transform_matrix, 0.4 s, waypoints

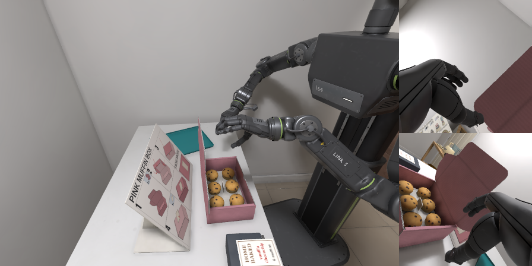R 420 -223 197, 32 22 -92, 76 53 39, 71, tips 13 -2 104, 20 81 105, 6 81 105, -8 33 55, -18 33 50. L 545 58 363, 71 -25 -66, -59 29 -75, 58, tips 13 -4 105, 18 -74 106, 3 -75 105, -11 -75 102, -23 -77 91. Base. Camera 722 468 661, -19 -82 -54, -97 25 -4
right matrix: -0.572 0.756 0.319 0.420 0.820 0.529 0.216 -0.223 -0.005 0.385 -0.923 0.197; gripper: 0.071; thumb: 0.013 -0.002 0.104; index: 0.020 0.081 0.105; middle: 0.006 0.081 0.105; ring: -0.008 0.033 0.055; little: -0.018 0.033 0.050
left matrix: -0.377 -0.592 0.712 0.545 -0.924 0.294 -0.245 0.058 -0.064 -0.751 -0.658 0.363; gripper: 0.058; thumb: 0.013 -0.004 0.105; index: 0.018 -0.074 0.106; middle: 0.003 -0.075 0.105; ring: -0.011 -0.075 0.102; little: -0.023 -0.077 0.091
base: 0.000 0.000 0.000

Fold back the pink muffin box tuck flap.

right matrix: -0.572 0.744 0.344 0.434 0.820 0.517 0.245 -0.265 0.004 0.422 -0.907 0.208
left matrix: -0.172 -0.528 0.832 0.558 -0.985 0.092 -0.146 0.015 0.000 -0.844 -0.536 0.379; middle: 0.003 -0.074 0.105
